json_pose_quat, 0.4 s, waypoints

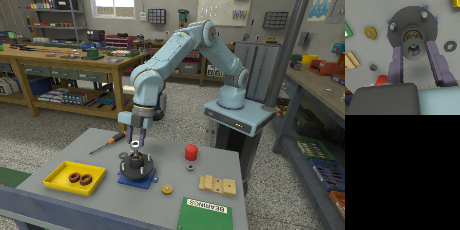R 759 64 156, 28 12 -95, 42 -91 1, 32. Camera 1024 470 505, -63 -63 -46, -72 70 3
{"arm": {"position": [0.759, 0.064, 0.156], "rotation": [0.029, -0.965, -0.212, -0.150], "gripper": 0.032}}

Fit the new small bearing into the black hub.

{"arm": {"position": [0.759, 0.064, 0.126], "rotation": [0.029, -0.965, -0.212, -0.149], "gripper": 0.000}}
